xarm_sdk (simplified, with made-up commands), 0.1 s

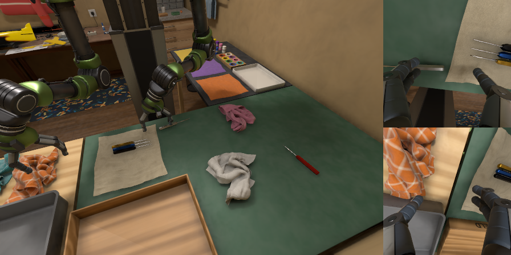R 399 -378 132, -3 8 -100, -41 91 9, 95, tips 0 -56 146, 12 55 147, -12 55 146. L 250 2 56, 0 0 -100, 16 -99 0, 103, tips 0 61 146, 12 -60 147, -12 -60 147. Base. Camera 857 31 600, -70 15 -70, 25 97 -4
right.set_servo_cartesian([398.5, -377.7, 132.0, 175.1, 0.1, -155.5])
right.set_gripper_position(640)
right.move_thumb(0.0, -56.5, 145.9)
right.move_index(11.5, 55.5, 146.7)
right.move_middle(-11.5, 55.5, 146.3)
left.set_servo_cartesian([250.2, 2.3, 56.0, 179.8, 0.0, 9.0])
left.set_gripper_position(696)
left.move_thumb(0.0, 60.6, 145.9)
left.move_index(11.5, -59.9, 146.7)
left.move_middle(-11.5, -59.8, 146.9)
base.move(0.0, 0.0, 0.0)

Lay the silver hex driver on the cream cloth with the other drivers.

right.set_servo_cartesian([398.4, -377.6, 132.2, 175.1, 0.1, -155.5])
right.set_gripper_position(639)
right.move_thumb(0.0, -56.4, 145.9)
right.move_index(11.5, 55.4, 146.8)
right.move_middle(-11.5, 55.1, 146.3)
left.set_servo_cartesian([233.4, 38.2, 51.0, 179.9, 0.2, 10.6])
left.set_gripper_position(702)
left.move_thumb(0.0, 61.2, 145.7)
left.move_index(11.5, -59.7, 146.6)
left.move_middle(-11.5, -60.5, 146.7)
